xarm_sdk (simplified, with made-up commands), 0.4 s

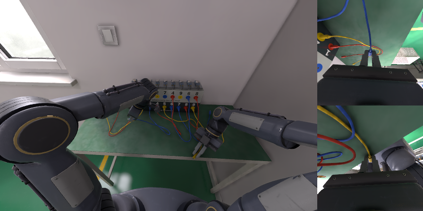R 300 -166 816, -40 41 -82, -72 -70 0, 10. L 433 175 901, 7 44 -89, -99 17 0, 11. Base. Camera 56 5 1334, 75 5 -66, 6 -100 0
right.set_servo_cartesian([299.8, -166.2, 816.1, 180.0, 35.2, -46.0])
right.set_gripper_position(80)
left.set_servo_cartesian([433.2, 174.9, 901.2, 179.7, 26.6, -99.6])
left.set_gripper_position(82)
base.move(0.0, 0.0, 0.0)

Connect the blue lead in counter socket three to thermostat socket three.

right.set_servo_cartesian([299.9, -166.3, 815.9, 180.0, 35.1, -46.0])
right.set_gripper_position(2)
left.set_servo_cartesian([478.7, 183.8, 940.7, 179.8, 26.8, -135.1])
left.set_gripper_position(0)
base.move(0.1, 0.0, 0.0)
